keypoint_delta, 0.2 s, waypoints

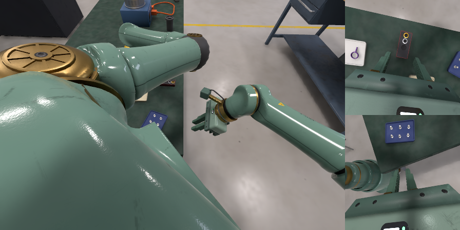R 85 454 238, -53 84 10, 20 1 98, 18. L -69 479 524, 42 91 -5, -10 -1 -100, 62. Camera 531, 0 85 53, 100 0 0

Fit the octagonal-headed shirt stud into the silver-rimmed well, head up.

R500500500 L503510498502499501498500501
